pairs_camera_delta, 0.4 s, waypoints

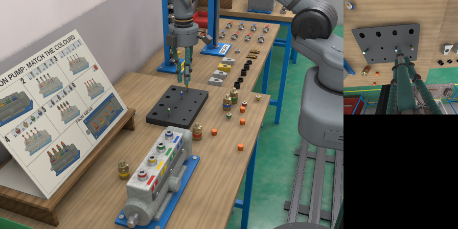R 47 -128 1355, 4 86 50, -28 -47 84, 22. Base. Camera 1512, -3 -83 -56

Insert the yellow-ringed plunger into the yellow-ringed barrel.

position x=+9 y=-15 z=+39 rotation rx=+3.6 ry=-4.8 rz=-2.5
